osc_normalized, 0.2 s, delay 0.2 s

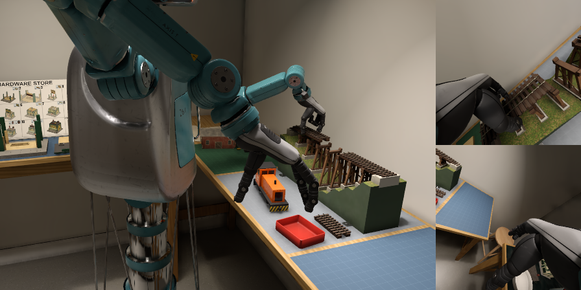R 372 -429 307, 0 0 -100, 100 0 0, 96, tips 15 -12 123, 21 106 124, 4 106 125. L 517 404 191, -12 -6 -99, -87 -47 14, 29, tips 15 -16 124, 15 -75 125, 6 -45 63. Base. Camera 354 -1042 608, -12 94 -32, 99 14 2

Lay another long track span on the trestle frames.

[0.000, 0.000, 0.000, 0.000, 0.000, 0.000, -1.00, 0.000, 0.000, 0.000, 0.000, 0.000, 0.000, 0.000, 0.000, 0.000, 0.000, 0.001, -0.027, 0.000, 0.000, 0.000, 0.71, 0.000, 0.000, 0.000, 0.000, 0.000, 0.000, 0.000, 0.000, 0.000, 0.000, 0.000, 0.000]
